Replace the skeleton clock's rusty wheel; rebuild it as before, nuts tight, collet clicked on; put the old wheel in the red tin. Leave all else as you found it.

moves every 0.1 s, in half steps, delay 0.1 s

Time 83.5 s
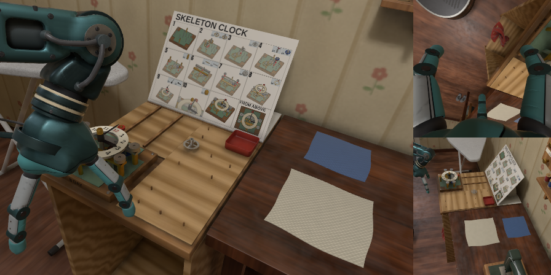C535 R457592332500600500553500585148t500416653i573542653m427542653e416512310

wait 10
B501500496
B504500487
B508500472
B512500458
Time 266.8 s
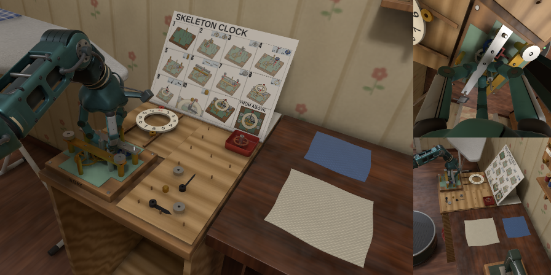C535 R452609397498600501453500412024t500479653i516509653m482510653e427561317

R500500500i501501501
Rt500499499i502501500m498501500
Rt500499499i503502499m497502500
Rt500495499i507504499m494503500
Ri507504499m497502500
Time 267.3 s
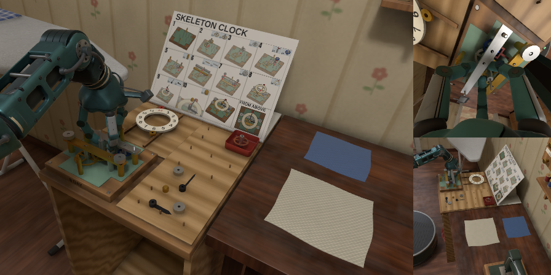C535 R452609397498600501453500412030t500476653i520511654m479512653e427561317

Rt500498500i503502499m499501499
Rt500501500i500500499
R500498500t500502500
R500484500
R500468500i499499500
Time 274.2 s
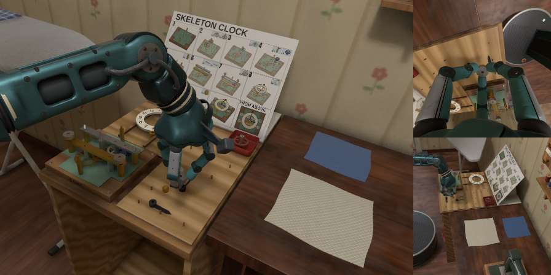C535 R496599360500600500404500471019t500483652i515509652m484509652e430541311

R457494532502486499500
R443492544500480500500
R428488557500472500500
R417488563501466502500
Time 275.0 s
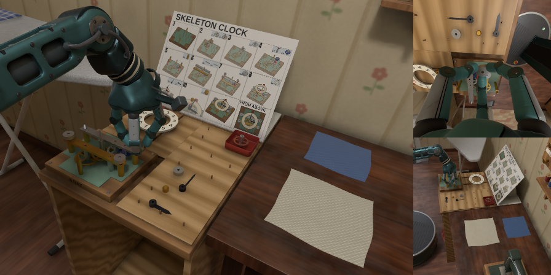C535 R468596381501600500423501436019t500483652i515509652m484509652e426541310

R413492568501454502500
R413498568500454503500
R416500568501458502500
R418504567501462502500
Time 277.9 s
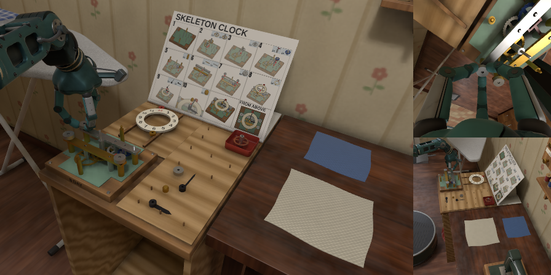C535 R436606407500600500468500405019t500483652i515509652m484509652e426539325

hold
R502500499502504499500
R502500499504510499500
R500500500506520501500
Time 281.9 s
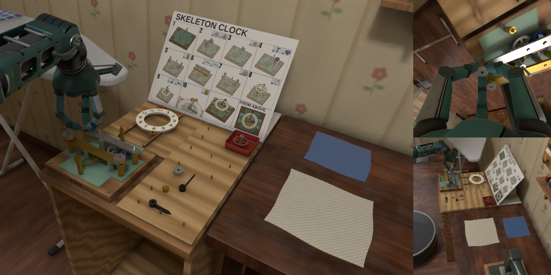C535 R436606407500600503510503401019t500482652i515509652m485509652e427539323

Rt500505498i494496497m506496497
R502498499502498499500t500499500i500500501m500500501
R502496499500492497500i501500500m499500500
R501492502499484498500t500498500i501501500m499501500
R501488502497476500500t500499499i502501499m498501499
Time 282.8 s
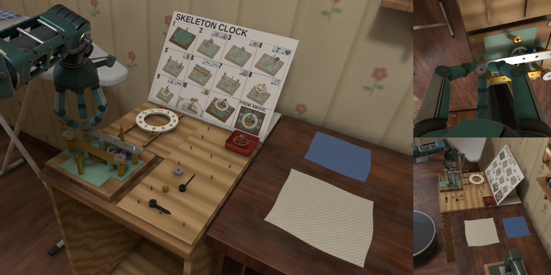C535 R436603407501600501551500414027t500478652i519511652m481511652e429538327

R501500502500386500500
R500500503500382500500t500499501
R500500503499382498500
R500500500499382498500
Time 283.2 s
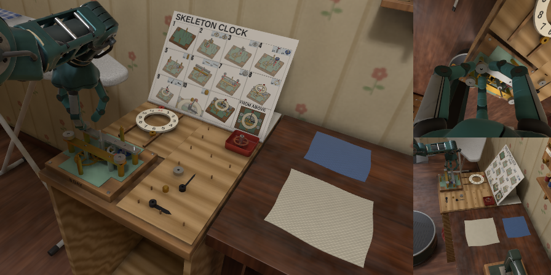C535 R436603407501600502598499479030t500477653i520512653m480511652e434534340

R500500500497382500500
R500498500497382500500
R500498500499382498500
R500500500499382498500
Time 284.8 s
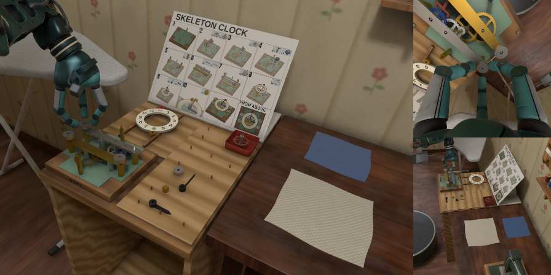C535 R436603407500600500401500511030t500476653i520512653m480511652e422531346

R499500498502382499500
R499500498502384499500
R500502500502386499500
R500504500504402499500
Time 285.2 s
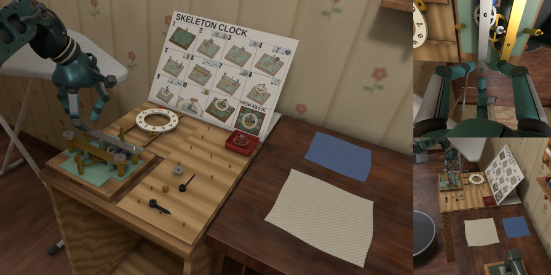C535 R436603407501600500432500427030t500476653i520512653m480511652e424538328

R501508502506428501500
R500512500506454501500
R500514500504470499500
R499510498504482499500
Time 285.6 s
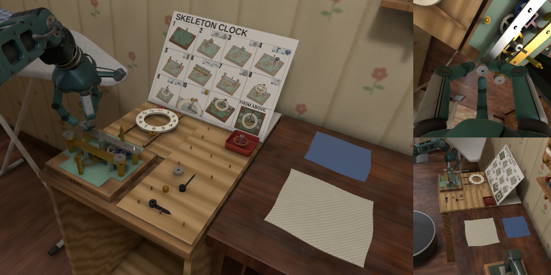C535 R436605407501600503463503407030t500476653i520512653m480511652e425539324

R500506500
hold
R500500500
hold
Rt500506500i495497500m503498501
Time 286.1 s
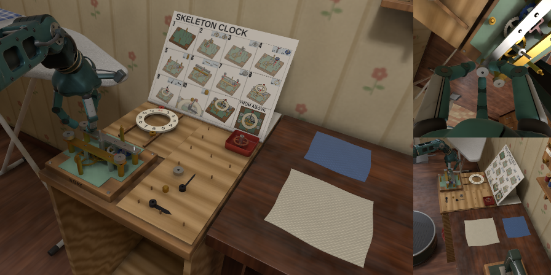C535 R436606407501600504468504405030t500476653i520512653m480511652e426539323

hold
R500500500500502500500t500506500m504498501
Rt500506500i495497500m505497500
R500500500500506500500t500502499i498499499m502499499
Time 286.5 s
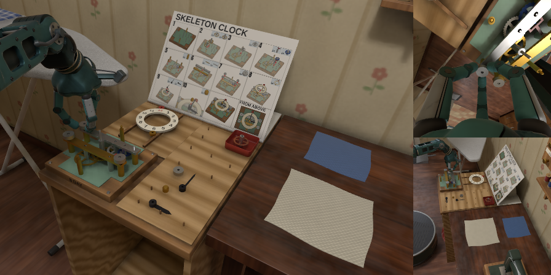C535 R436606407500600504468504406022t500482653i517510653m482510653e426539323

R500500500498512501500t500505497i493496496m507496496
R500502500498532501500t500509495i488493493m512493493
R500500500500562503500t500512494i485492492m515491492
R500500500500588503500
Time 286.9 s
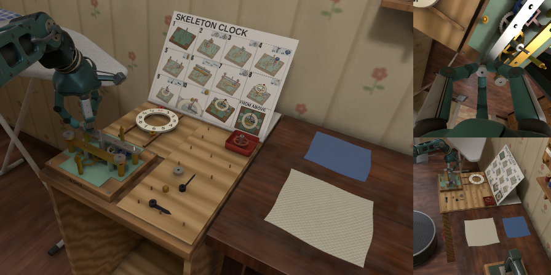C535 R436606407500600503453503412019t500483652i515509652m483510652e425539324

R500498500500604503500
R498498501502612503500
R500498503502614503500
R500498503501614504500
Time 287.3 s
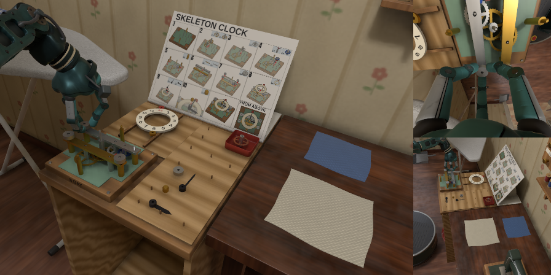C535 R436606407500600504406502466019t500483652i515509652m484509652e423537332

R500498503499614506500
R500498503499614506500
R500498503501614504500
R500498503501614504500
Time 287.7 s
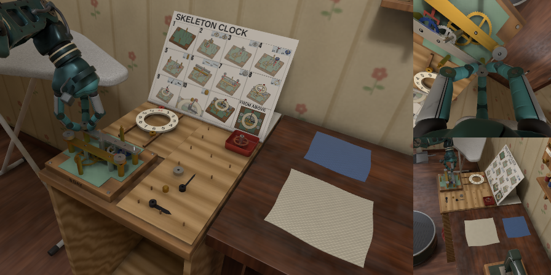C535 R436606407501600504415499553019t500483652i515509652m484509652e423529350

R502498503500614507500
R502498503500614507500
R502498503502614506500
R502498503502614506500
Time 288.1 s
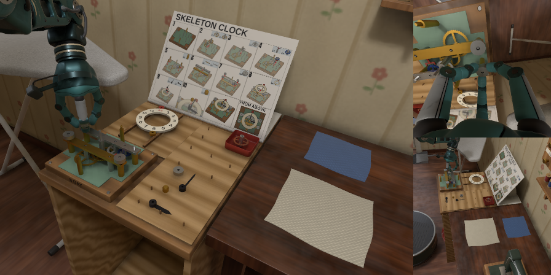C535 R436606407502600504480497598019t500483652i516509652m484509652e428521361

R502498503502614506500
R502498503502614506500
R502498503503614508500
R502498503505616507500
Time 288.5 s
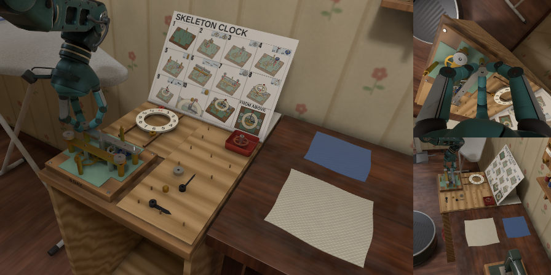C535 R436606407502600503547497588019t500483652i516509652m484509652e433520362

R504498502505616507500
R504498502503616505500
R504498502503616505500
R503498501503616505500
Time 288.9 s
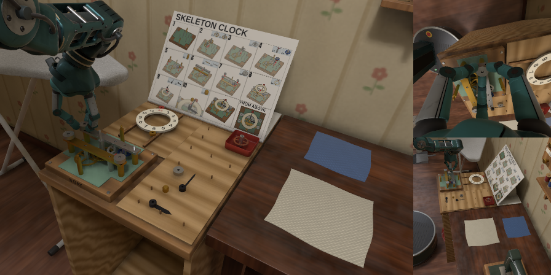C535 R436606407502600502596498527019t500483652i515509652m484509652e436528351

R503498501506616505500
R503498501506614505500
R503498501505616504500
R503498501503614505500
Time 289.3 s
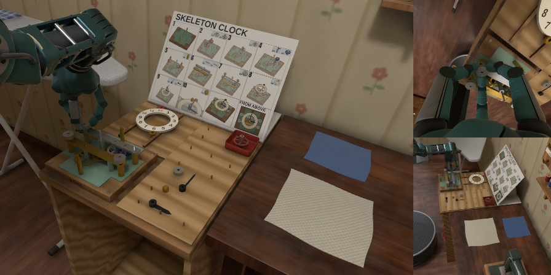C535 R436606407501600502581501441019t500483652i515509652m484509652e432537332

R503498501505612504500
R502498499504604502500i487491493m512492493
R500498500504582502500i488491493
R501498502504556502500i488491493m512492493
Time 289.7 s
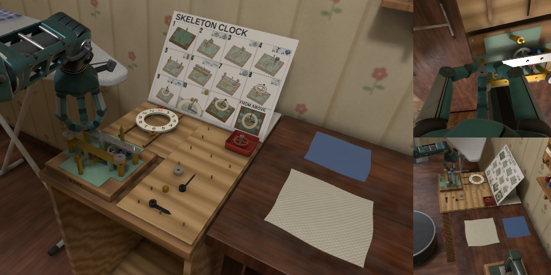C535 R436606407500600502523502403019t500483652i515509652m484509652e428539324

R501498502503530500500i488491493m512492493
Ri488491493m513492493
Ri488491493m513492493
Ri488491493m513492493
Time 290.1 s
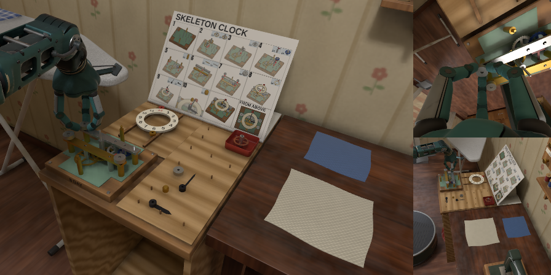C535 R436606407500600503510503401019t500483652i515509652m484509652e427539323

Ri488491493m513491493
Ri488491493m513491493
R501496502i488491493m513491493
Ri488491493m513491493
Ri488491493m513491493
R501496502i488490493m513491493
Ri488490493m513491493
Ri488490493m513491493
Rt500506497i493494496m507495496
Rt500501500i499499500m501499500
R501494502500494500500t500499500i501500500m499500500
R501490502500486500500t500498500i501501500m499501500
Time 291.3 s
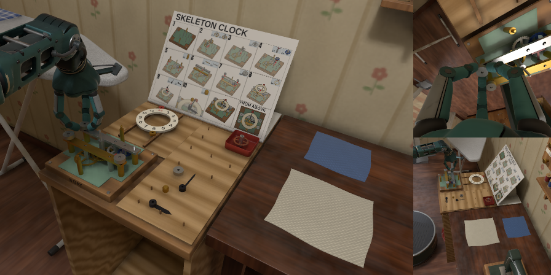C535 R436606407500600503511503401022t500482653i516509653m482510653e427539323

R501488502497478500500t500498499i501501499m499501499
R500488500496470501500t500497500i502501499m499501499
R499490498494450499500t500496500i503502499m497502499
R500494497497420500500i503502500m498501500
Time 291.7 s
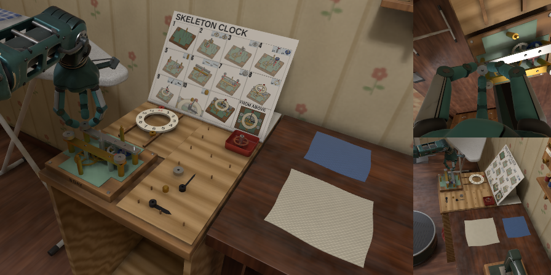C535 R436603407500600502528502404025t500480652i518510652m481511652e428539325

R502498499499398498500
R501500502500386500500t500499500
R500500500500384500500t500499500
R501500502500382500500
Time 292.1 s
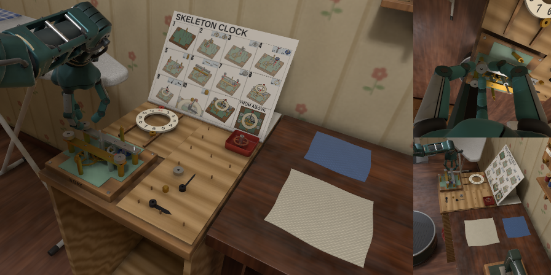C535 R436603407501600502590500456030t500477652i520511652m479512653e433535336

R500500500499382498500
R500500500499382498500
R500500500497382500500
R500500500496382498500
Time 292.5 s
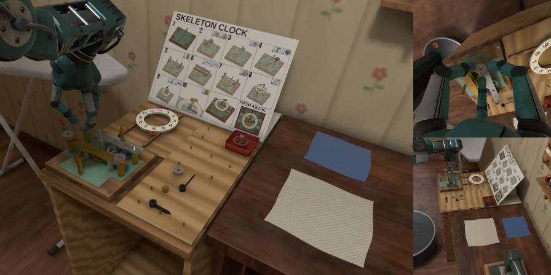C535 R436603407500600502596499527031t500476652i520511652m479512653e436530347

R500498500498382497500
R499500498499384498500
R497500500499384498500
R497500500499382498500
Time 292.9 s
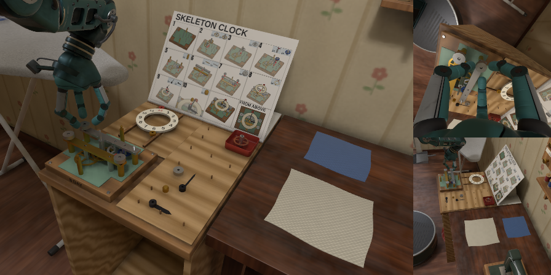C535 R436603407500600502545499589031t500476652i520512652m479512653e434521360

R500498500500382497500
R500500500500382497500
R499500498499382496500
R500500500499382496500
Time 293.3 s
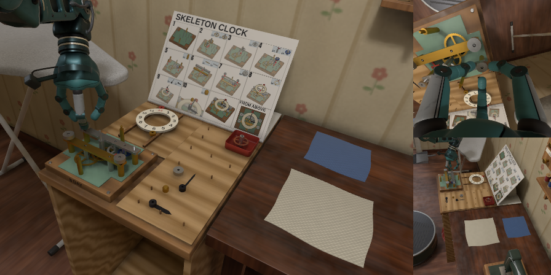C535 R436603407499600501464498593031t500476652i520512652m479512653e428521362

R500500500500382497500
R499502498502382499500
R499502498500382497500
R499500498500382497500
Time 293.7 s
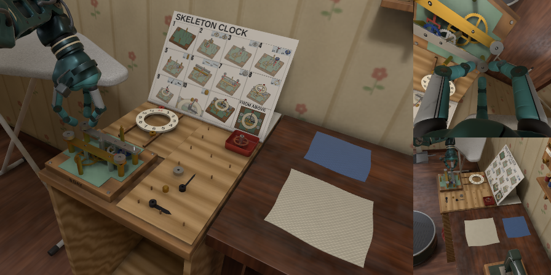C535 R436603407499600501406499535031t500476652i520512652m479512653e423529351

R500500500502382499500
R499500498502382499500
R499500498502384499500
R500500500502386499500
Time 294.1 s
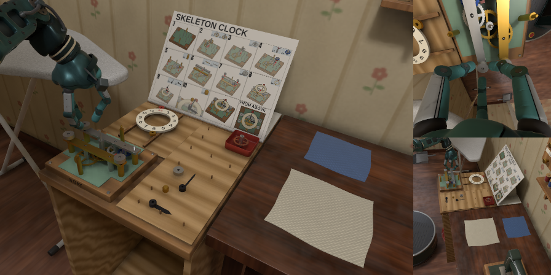C535 R436603407500600500416500445031t500476652i520512652m479512653e424537332

R500502500503396500500
R500508500504422499500
R500514500504450499500
R500514500504470499500
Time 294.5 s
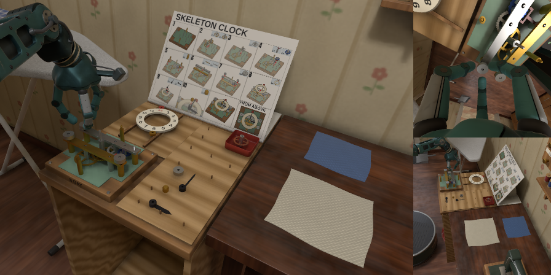C535 R436604407501600502460502408031t500476652i520512652m479512653e425539324

R500510500504480499500
R502506499503490500500
hold
hold
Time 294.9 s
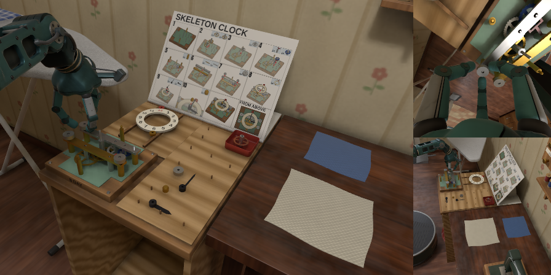C535 R436606407501600504468504405031t500476652i520512652m479512653e426539323

hold
hold
hold
R499502498
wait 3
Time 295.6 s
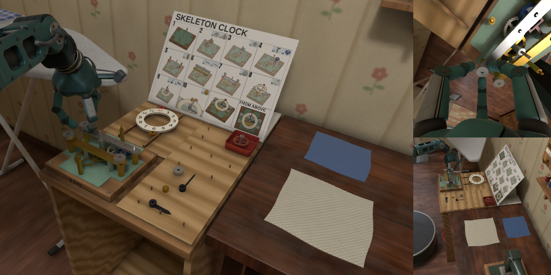C535 R436606407501600504468504405031t500476652i520512652m479512653e426539323

Rt500504500i497498500m504498500
Rt500505500i496498500
R500500500500502500500t500505500m505497500
R500500500500504500500t500505500i496498500m505497500
R499500498500510500500t500505500i496498500m505497500
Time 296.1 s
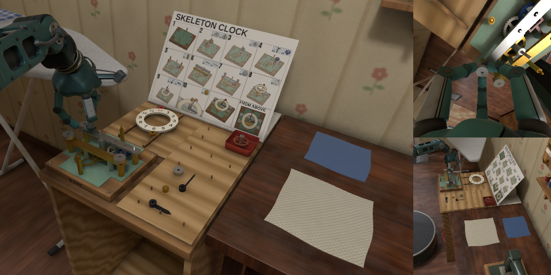C535 R436606407501600504467504406022t500481653i517510653m483510653e426539323

R499500498500520500500t500502499i498499499m503498498
R499500498500550503500t500505497i493496496m508495495
R500502500501580504500t500507496i490494494m510494494
R500500500501600504500t500508496
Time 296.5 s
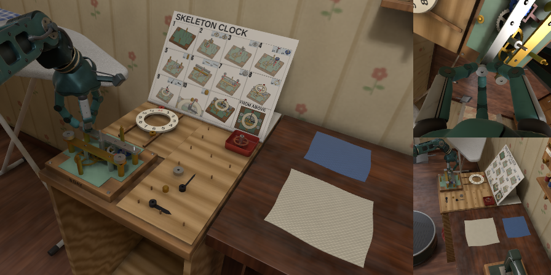C535 R436606407500600504445503417020t500482652i516509652m484509652e425539324

R498498501500608503500t500509496i490494495m511494494
R498498501500612503500t500510495i489493494m513493493
R500498503501614504500i488493494m514492493
R500498503501614504500
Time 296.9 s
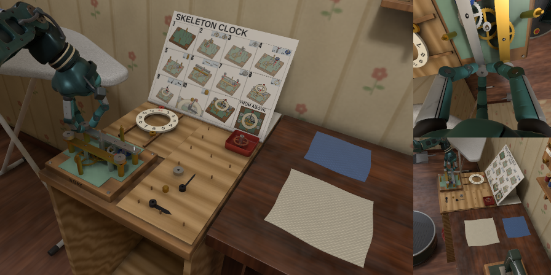C535 R436606407500600504401501488019t500483652i515509652m484509652e422535338

R500498503501614504500
R500498503499614506500
R500498503499614506500
R501498504499614506500
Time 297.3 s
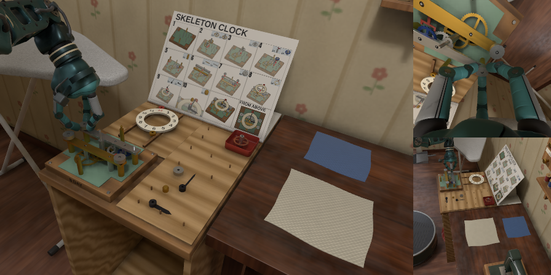C535 R436606406501600504422498563019t500483652i515509652m484509652e423527353

R501498504502614506500
R501498504502614506500
R502498503502614506500
R502498503500614507500
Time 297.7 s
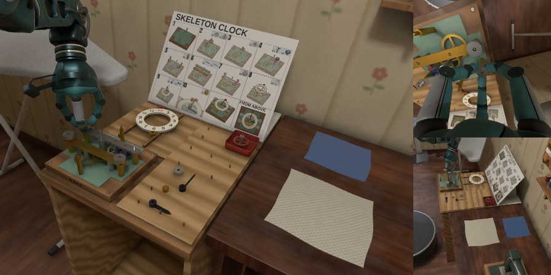C535 R436606407502600504481497598019t500483652i515509652m484509652e427522361

R502498503502614506500
R502498503502616506500
R502498503505616507500
R504498502505616507500
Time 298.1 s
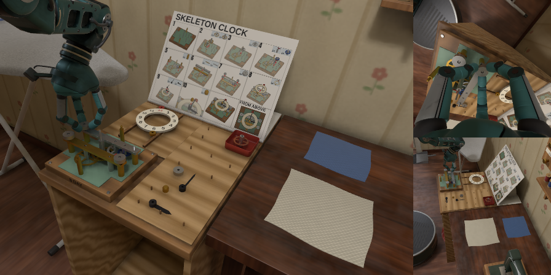C535 R435606407502600503566497575019t500483652i515509652m485509652e435523358

R503498501505614507500
R503498501503616505500
R503498501503616505500i487492493
R503498501505616507500
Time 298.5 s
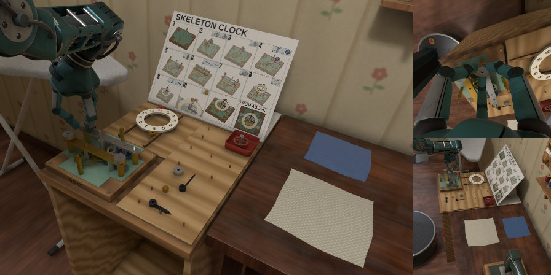C535 R435606407502600502600498505019t500483652i515509652m485509652e435531345

R503498501505614507500
R503498501503616505500
R502498499503616505500
R502498499505612504500
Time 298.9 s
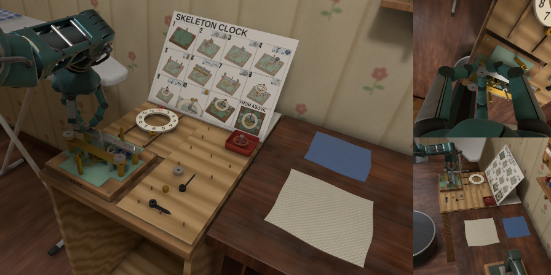C535 R436606407500600502572501431019t500482652i515509652m485509652e431537331

R502498499504608502500
R500498500504592502500
R500498500504566502500
R500496500503540500500
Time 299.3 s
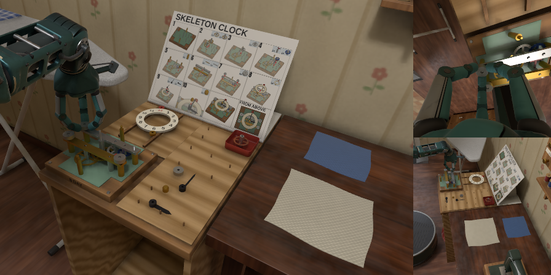C535 R436606407500600503522502402019t500482652i515509652m485509652e428539324

hold
hold
Rt500508497i490493494m511493494
Rt500506497i492494495m509494495
Ri492494495
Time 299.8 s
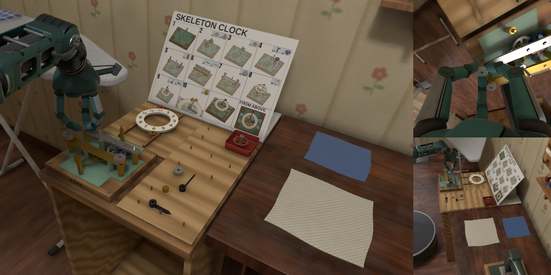C535 R436606407500600503510503401019t500482652i515509652m484509652e427539323

Rt500507497i492494495
R500496500i492494495m509494495
R500494500
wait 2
Rt500503499i496497498m505497498
R500494500502498499500t500499500i499500500m501500500
R500490500500490500500i501500500m499500500
R500488500497482500500t500498500i501501500m499501500
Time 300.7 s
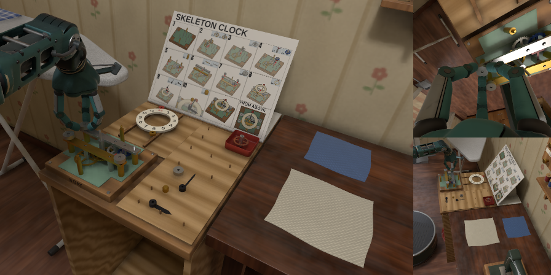C535 R436605407501600504513503401022t500481652i516509653m483510653e427539323

R500486500496472501500t500498499i502501499m498501499
R500488500496460501500t500496500i503502500m496502500
R502492499497432500500i503502500
R502498499499406498500m498501500
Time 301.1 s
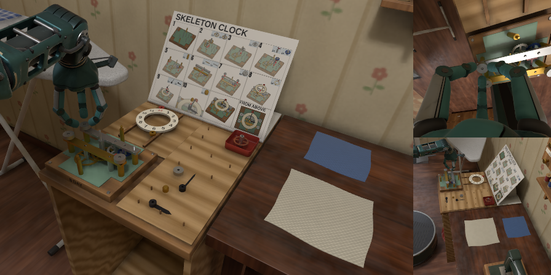C535 R436603407500600501535501406026t500478652i518510652m481511653e428539325

R501500502499390498500
R501500502499384498500
R501500502500382500500
R501500502500382500500t500499500i501500500
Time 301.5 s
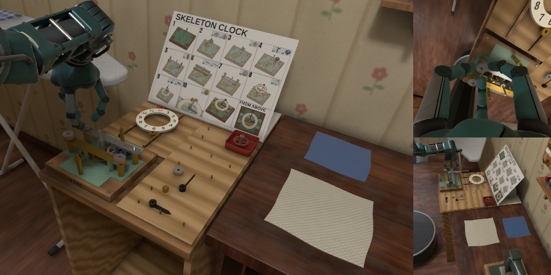C535 R436603407501600502595500467029t500477652i520511652m480512652e434535338

R501500502499382498500
R500500500499382498500
R500500500497382500500
R500498500496382498500
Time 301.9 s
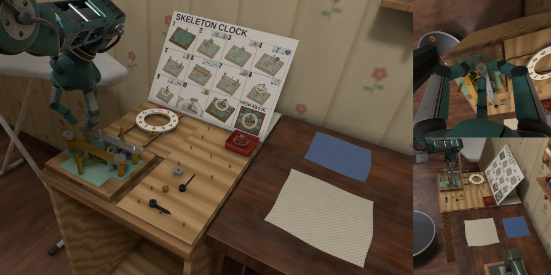C535 R436603407500600502587499548030t500476652i520512652m480512652e436526353

R498498501498384497500
R498500501499384498500
R499500498499382498500
R499498498500382497500
